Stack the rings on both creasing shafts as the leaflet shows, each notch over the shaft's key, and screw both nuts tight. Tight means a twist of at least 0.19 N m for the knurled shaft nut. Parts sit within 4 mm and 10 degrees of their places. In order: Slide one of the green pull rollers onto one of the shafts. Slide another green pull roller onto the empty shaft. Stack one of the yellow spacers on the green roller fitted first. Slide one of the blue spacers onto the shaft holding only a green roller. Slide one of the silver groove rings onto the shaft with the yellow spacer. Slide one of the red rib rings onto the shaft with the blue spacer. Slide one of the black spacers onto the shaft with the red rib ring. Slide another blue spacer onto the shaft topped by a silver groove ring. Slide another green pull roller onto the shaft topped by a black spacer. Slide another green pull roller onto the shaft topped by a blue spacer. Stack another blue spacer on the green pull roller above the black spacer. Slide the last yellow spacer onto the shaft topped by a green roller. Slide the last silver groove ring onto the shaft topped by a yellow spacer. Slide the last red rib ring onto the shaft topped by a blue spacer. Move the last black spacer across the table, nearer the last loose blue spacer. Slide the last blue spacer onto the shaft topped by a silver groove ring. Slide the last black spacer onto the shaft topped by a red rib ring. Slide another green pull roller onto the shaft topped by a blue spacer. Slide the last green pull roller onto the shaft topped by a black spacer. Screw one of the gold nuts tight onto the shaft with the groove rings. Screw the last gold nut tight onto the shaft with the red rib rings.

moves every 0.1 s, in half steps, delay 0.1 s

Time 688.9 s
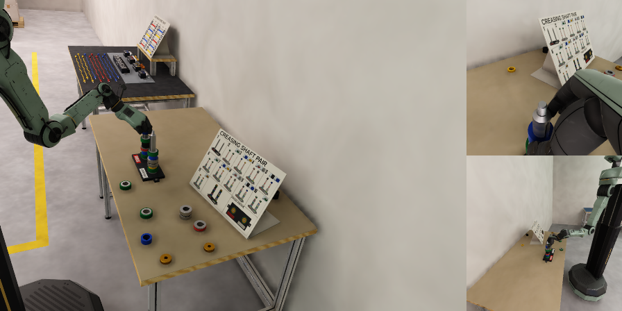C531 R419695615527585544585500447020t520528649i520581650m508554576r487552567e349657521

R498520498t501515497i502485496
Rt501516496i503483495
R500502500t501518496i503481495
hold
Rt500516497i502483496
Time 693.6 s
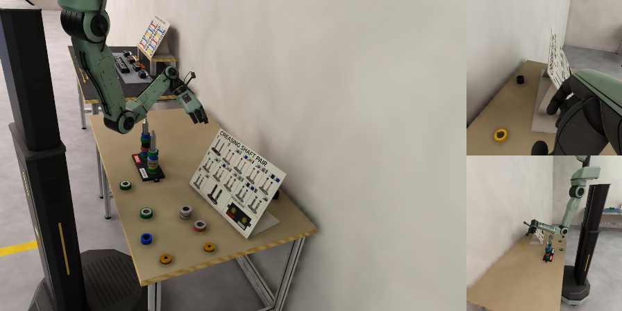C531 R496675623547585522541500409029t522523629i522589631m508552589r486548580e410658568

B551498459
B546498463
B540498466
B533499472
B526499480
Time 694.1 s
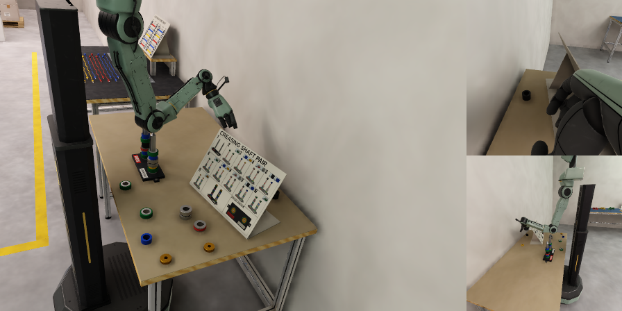C531 R528675619550586515528500404029t522523629i522589631m508552589r486548580e436658576

B519499484
R494498501 B512499490
R496498502
hold
hold
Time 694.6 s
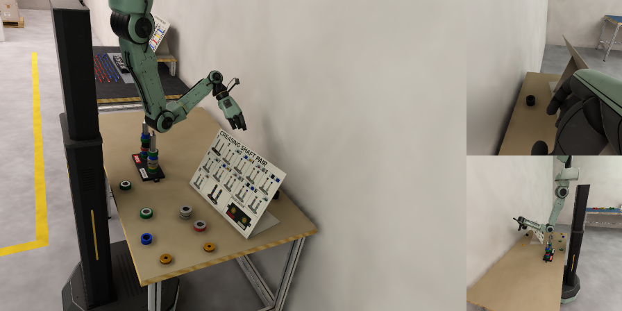C531 R535675618550585513525500403029t522523629i522589631m508552589r486548580e442658578

R498498498
hold
hold
hold
hold
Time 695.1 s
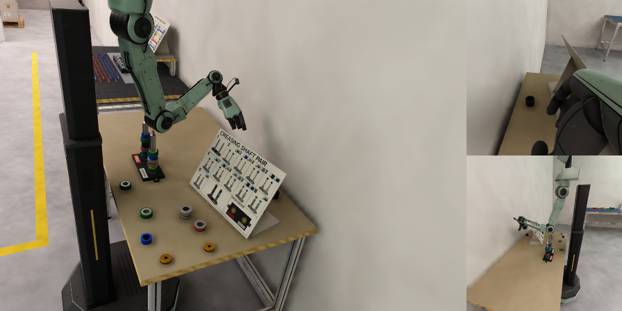C531 R535674617550585513525500403029t522523629i522589631m508552589r486548580e442658578

R497520506500506500500 B500500500
R499544512498514502500
R498568520498520502500
R493584525500524502500
R485594527500524500500
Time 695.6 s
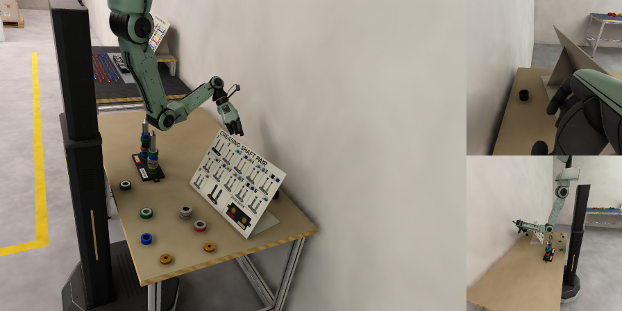C531 R534689621551586505511500401029t522523629i522589631m508552589r486548580e444656583

R475598524500520498500
R464600518502512498500
R457596510502502500500
R466586502502494500500
R478574498502490500500
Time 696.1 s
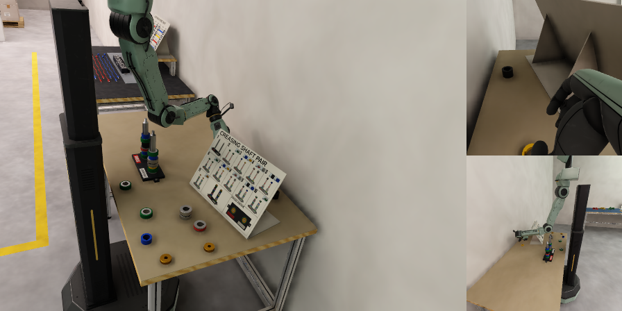C531 R525715625553585501502499400029t522523629i522589631m508552589r486548580e442656585

R494556497
R506536501502496502500
R508516501
hold
hold
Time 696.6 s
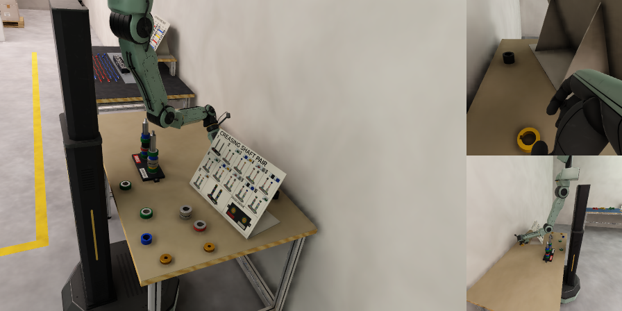C531 R525724625552585503506500400029t522523629i522589631m508552589r486548580e442656585

hold
hold
hold
R512518501498500500500
R522536502
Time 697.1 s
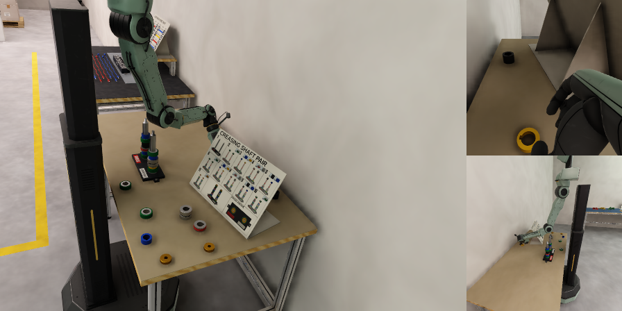C531 R526726625552585503506500400029t522523629i522589631m508552589r486548580e443655586

R528544503
R530544503
R524532502
R514520501
R506512499
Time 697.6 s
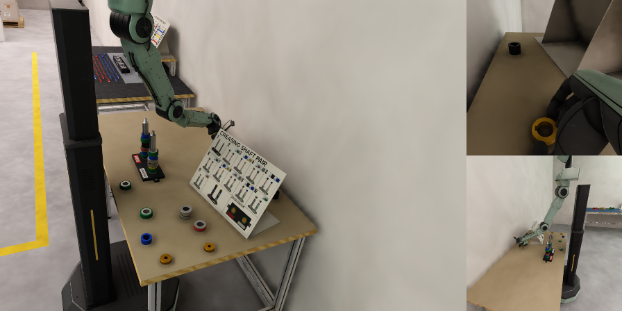C531 R533736625553585502506499400029t522523629i522589631m508552589r486548580e451650594

R502508500
hold
hold
Rt500501500i500498500
Rt500504500i500495500
hold
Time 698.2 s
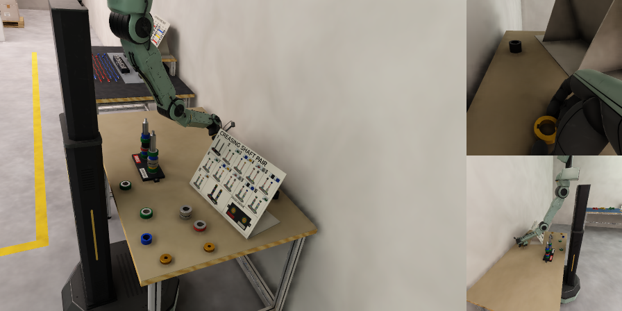C531 R533736626552585503506500400026t522524628i522587630m508552589r486548580e452650595

Rt500505500i500495500
Ri500495500
Rt500503500i501495500
Rt500501500i500499500
Rt500503499i501497498m500500497r500500497
Rt500507498i501494497m500500496r500500496
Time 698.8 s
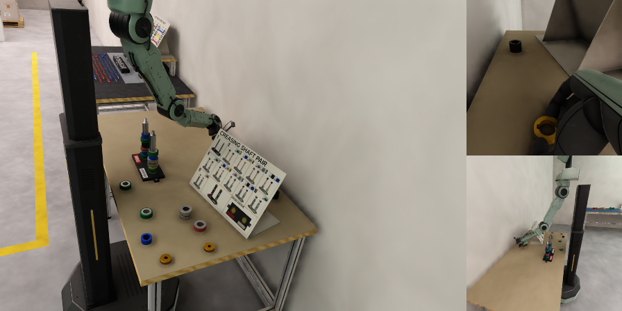C531 R533737626552585503506500400021t523527628i523582630m508552589r486548580e452650595

hold
Rt500507499i501491498m500500496r500500497
Rm500500496r500500497
Rm500500496r500500497
Rt500507498m500500496r500501497
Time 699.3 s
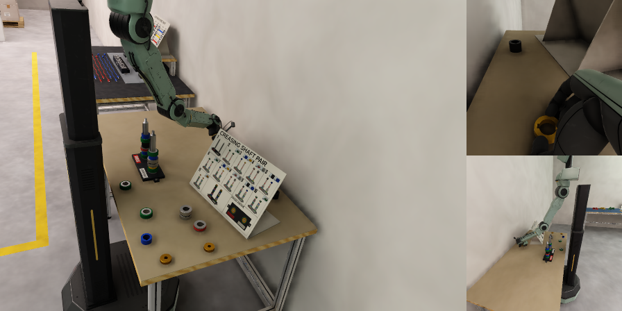C531 R533737626552585503506500400019t523529629i523582630m508552582r486549574e452650594

Rm500500496r500501497
R500498500
R502478500m500501497r500501497
R506454503500496502500t499506498i501493497r500501497
R515438510500482504500t500503499i501495498m500501498
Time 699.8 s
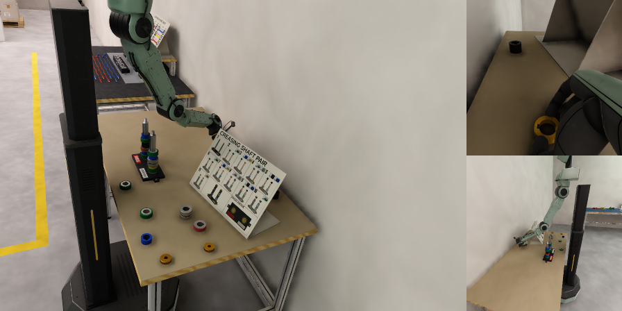C531 R533733626552585503506500400019t523529629i523582631m508553577r486550569e450652592

R524432517500470504500t500504499i501494498m500501499r500502498
R532428521499460506500t500505498
R541428528497448508500i501492497r500501500
R541432534495442508500t500506498
R532436536495440506500t500507498i501491497
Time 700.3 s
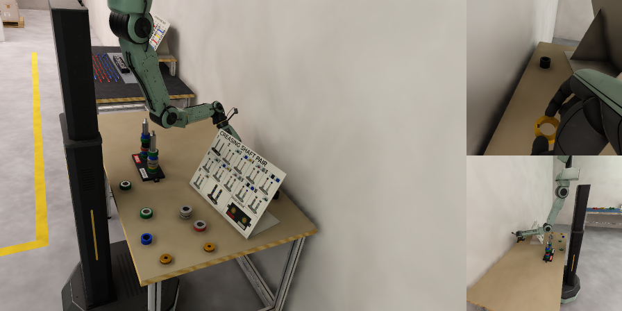C531 R541715632542589519542500409020t522529629i523582631m508554575r486552567e445656582

R522440537498440504500
R512446535498440504500
R500452534498438502500
R490454537498438502500
R478458536498440502500
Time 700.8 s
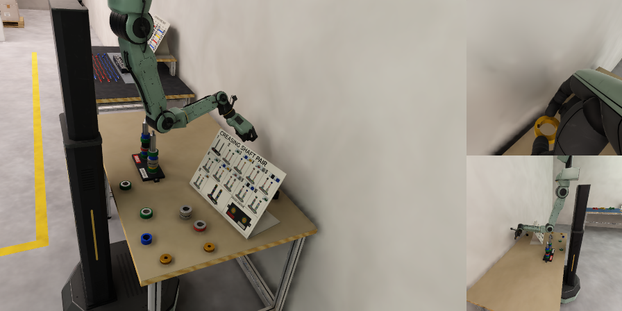C531 R544700643521592534585500447019t522529629i523582631m508554575r486552567e442658575

R468462537500440500500
R458466536502438500500
R448468537502438500500
R438470538502440500500
R432474539502440502500
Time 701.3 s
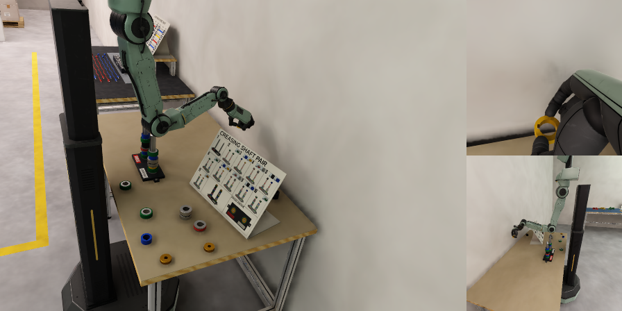C531 R531690653499592539600500502019t522529629i523582631m508554575r486552567e439660570

R426476538504438502500
R420478538504438502500
R414480537504438504500
R411482539504438504500
R409484541504438504500
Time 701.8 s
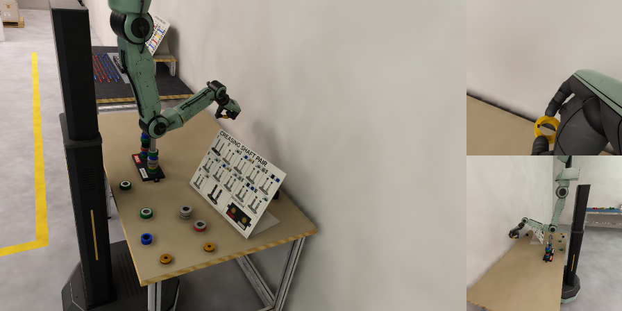C531 R509684663477592533582500557019t522529629i523582631m508554575r486552567e438660570

R407484541503438506500
R407484541503438506500
R407486541501438506500
R405486540501438508500
R405486542501440508500
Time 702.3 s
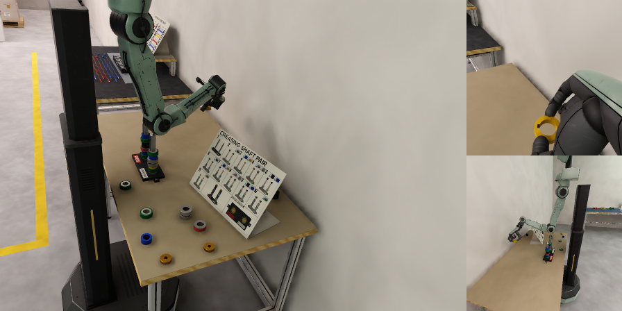C531 R483679674460590516537500593019t522529629i523582631m508554575r486552567e443658577

R405488542501440508500
R403488542499438508500
R405488542499438508500
R405488542499440506500
R403490542499440506500
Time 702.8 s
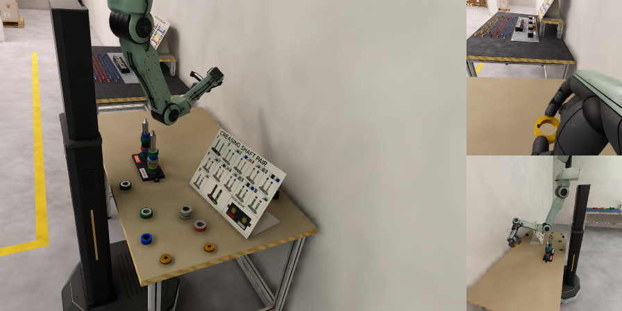C531 R456676684453588490480500598019t522529629i523582631m508554575r486552567e447651595

R403490542497440508500
R411490539497444506500
R422490534498450504500
R439492526498462504500
R458494518498474502500
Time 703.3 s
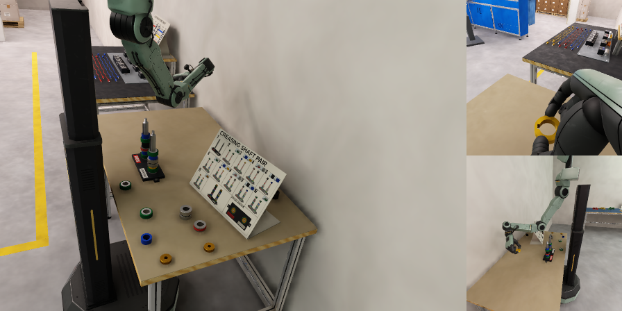C531 R433674693462586465434501575019t522529629i523582631m508554575r486552567e446639616

R475496509500484502500
R490496503
Rt501505498i501493497
Rt501503499i501495499
R500500500t501502499i501496499m500500501
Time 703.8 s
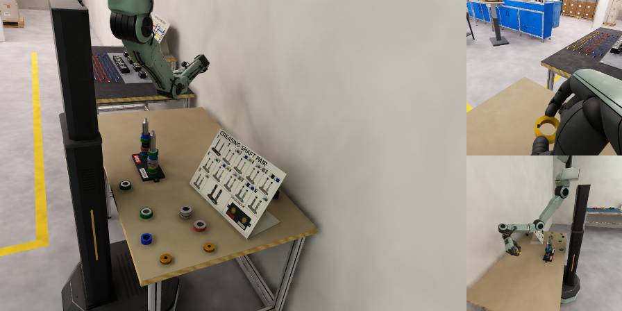C531 R429673695464585461426500568020t523529629i523582631m508554575r486552567e445636619

Rt500502499r500499501 B499500500
Rm500500502 B495500500
B490500500
B485500499
B480500499
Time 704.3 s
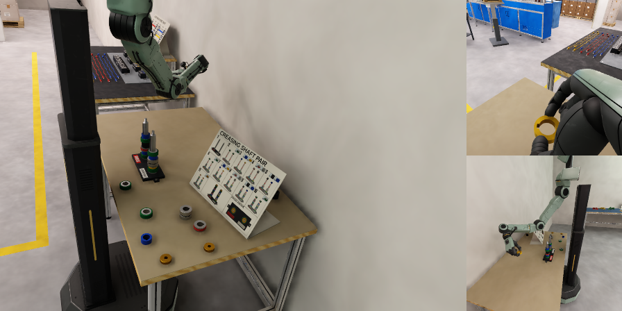C531 R426673694464585461427500568020t523529629i523583631m508554577r486551568e442636618

B475500499
B470500499
B465500499
B461500499
B457500499
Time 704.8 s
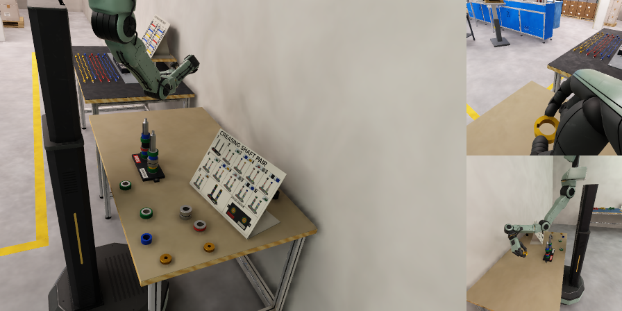C531 R412673686464585461427500568020t523529629i523583631m508554578r486551568e426636609

B453500499
B450500499
B447500499
B444500499
B441500498
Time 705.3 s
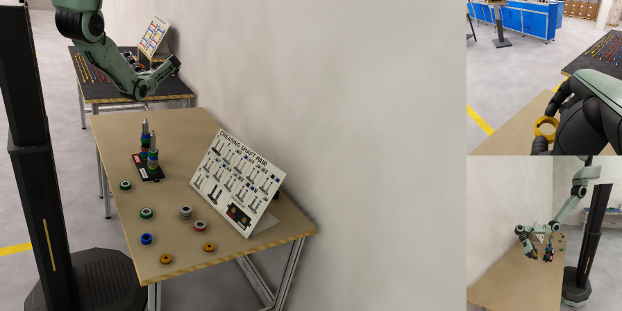C531 R388673674464585462427500568020t523529629i523583631m508554578r486551568e401636596

B439500498
B438500499
B437500499
B435500499
B435500499
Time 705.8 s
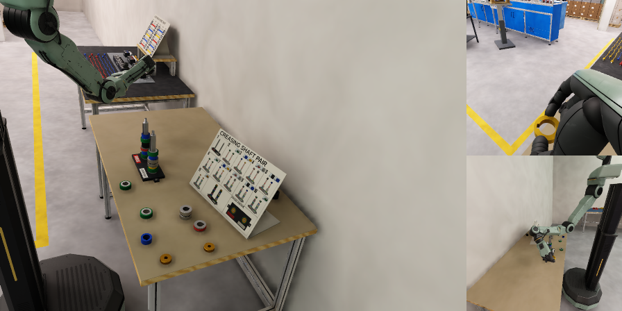C531 R358673658464585462427500569020t523529629i523583631m508554578r486551568e370636580

B435500499
B435500499
B436500499
B437500499
B439500499
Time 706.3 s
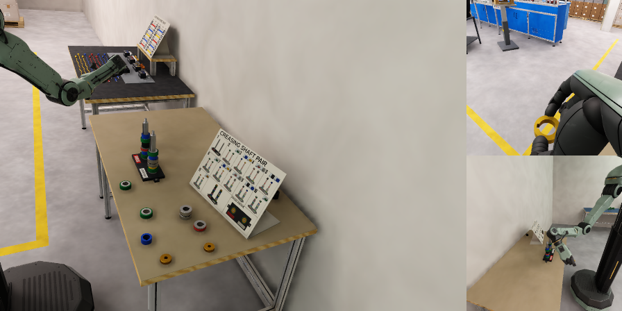C531 R326673641464585462427500569020t523529629i523583631m508554578r486551568e339636564

B441500499
B444500499
B446500499
B449500499
B453500499
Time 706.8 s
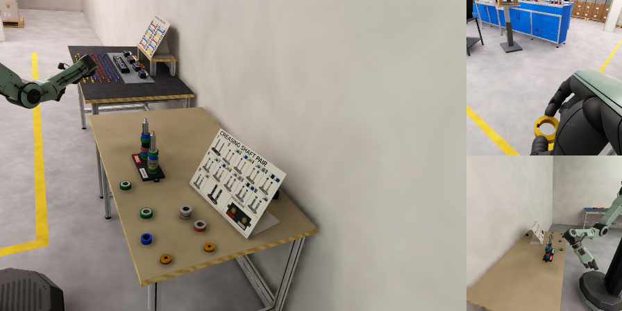C531 R298673627464585462428500569020t523529629i523583631m508554578r486551568e311636550

B457500499
B461500499
B465500499
B469500500
B474500500
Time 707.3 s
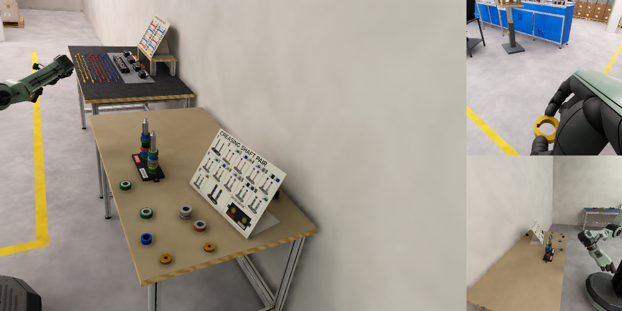C531 R279673617464585462428500569020t523529629i523583631m508554578r486551568e292636541

B479500500
B484500500
B489500500
B494500500
B500500499
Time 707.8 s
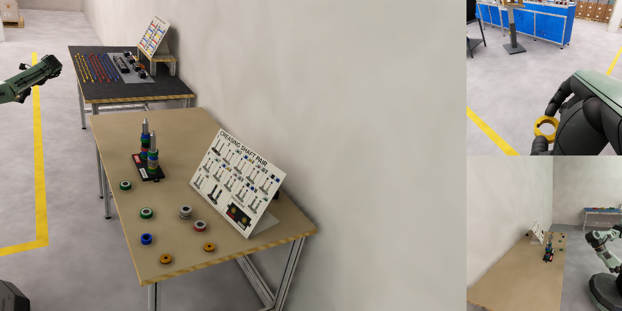C531 R270673613464585462428500569020t523529629i523583631m508554578r486551568e285636537

B508500495
B516500488
B524500481
B531500475
R506500501 B538499469
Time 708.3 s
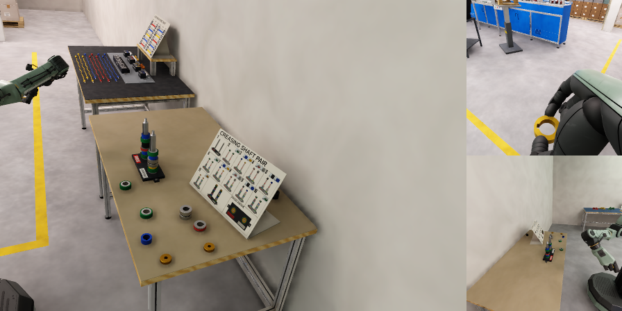C531 R284673615462585464431500573020t523529629i523583631m508554578r486551568e299636539

B544499463
B549499461
B554498457
B558498452
R504500498 B560498451
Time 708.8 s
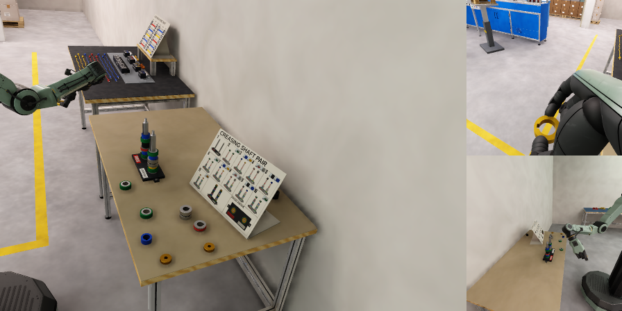C531 R332673617457585470443500582020t523529629i523583631m508554578r486551568e336636539

B561497450
B561497449
B560497452
B559498453
B555498456
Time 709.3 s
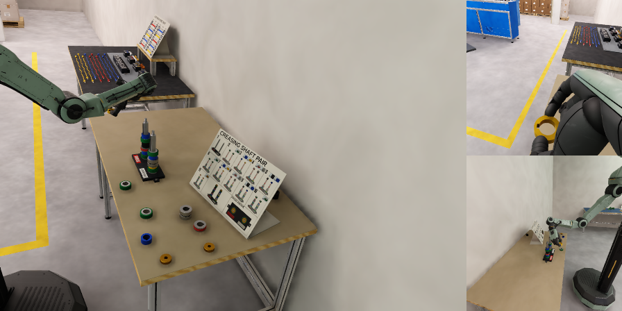C531 R391673609452585479460500592020t523529629i523583631m508554578r486551568e380636532

B551498458
B546498462
B541499467
B534499473
B526499478
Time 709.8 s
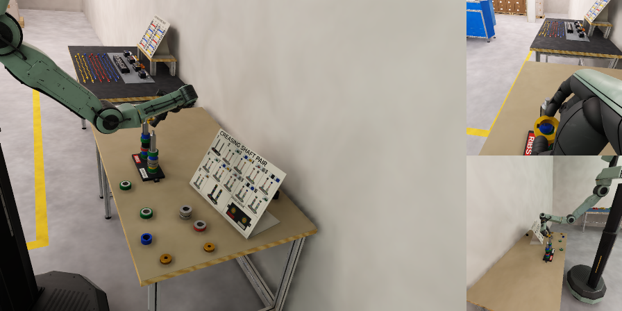C531 R435673595449585486473500596020t523529629i523583631m508554578r486551568e410636522

B519499485
R494498501 B511500493
hold
hold
hold
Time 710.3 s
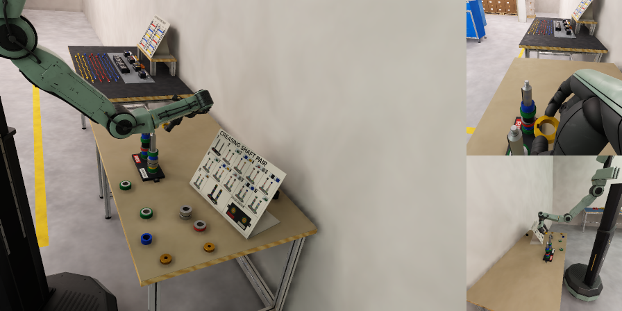C531 R446673591449585488477500597020t523529629i523583631m508554578r486551568e417636519

hold
hold
R475506491
R446512482
R438516481t499502499i501494498
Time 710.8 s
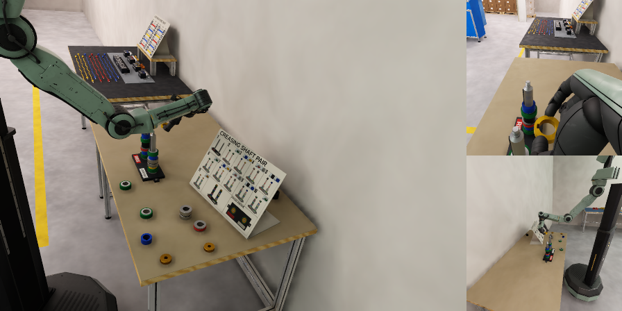C531 R442674590449585488477500597020t523529629i523583631m508554578r486551568e412641516

R449516485t499503499i501494497m500500499
R471520491t499504498i501493497
R490524495t500505498i501492497r500501499
R500526500i501494498m500500499
R500522500t499502499i500496498
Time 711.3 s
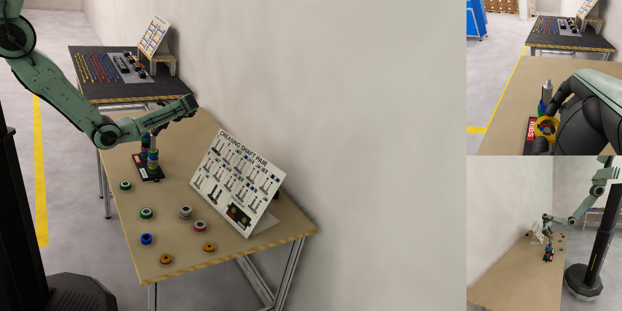C531 R433680587449585488477500597020t522529629i523582630m508554577r486552568e405646513

R498520500r500499501
R500520500t500502499m500500501
R500520500i501495499
R500520500
R500526500
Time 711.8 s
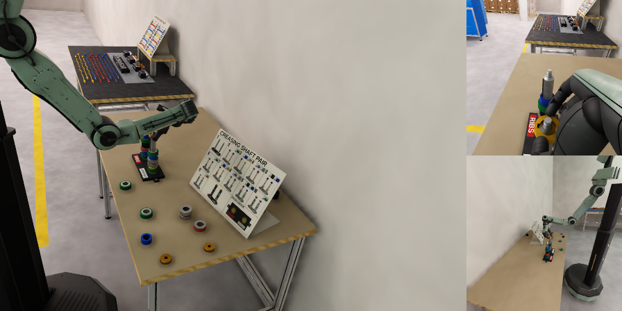C531 R432685587449585488477500597020t522529629i523583630m508554577r486551569e405646513

R500534500
R500546500
R500554498
R500554498
R502548500t500503499i501494498
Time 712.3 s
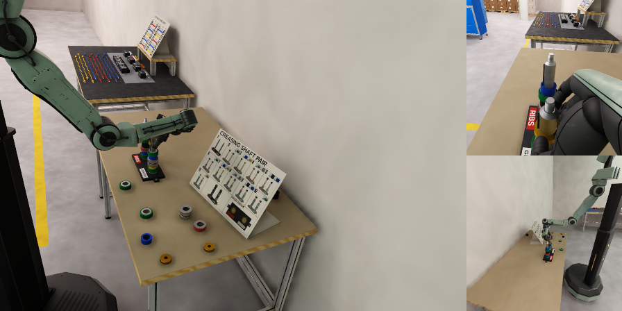C531 R432697587448585488477500597020t522529629i523582631m508554577r486551569e405646513

R500532500t500504499i501493498m500500499r500501499
R500516500t500505498i501492497
Rt500504498i501493497
Rt500502499i501496498
Rt500503499i501495498
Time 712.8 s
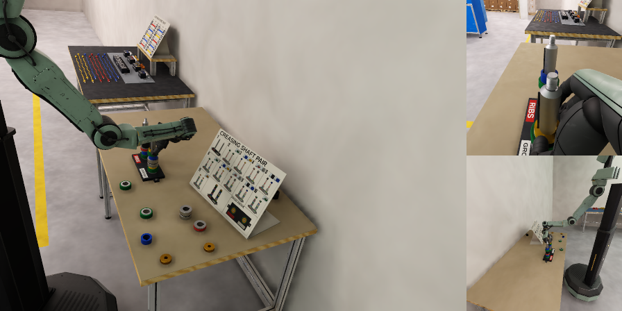C531 R432703587449585488477500597020t523529629i523582630m508554576r486552568e405646513

Rt499502500
R500502500i500496499m500500501r500499501
Rt500499504i499500506
Rt502489514i497514517m500499504r500499502
Rt498474519i496533519m500498508r500498505
Rt495465514i497543512m500498509r500497508
